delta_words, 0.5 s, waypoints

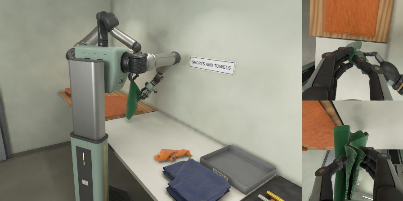R -70 487 1702, -67 73 -9, 34 20 -92, 31, tips 0 -24 145, 23 23 147, 0 24 146, -23 24 146. L -148 339 1687, -19 94 29, 82 -1 57, 3, tips 0 7 143, 23 -6 144, 0 -13 147, -23 -4 144. Base. Camera 722, 1 30 95, 100 -5 0

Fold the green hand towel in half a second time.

R right 0 tipaway 0 close 12t500505500i500494500m500493500r500493500 L right 0 ccw 1 close 3t500492496i500500500m500509497r500501499 B500500500
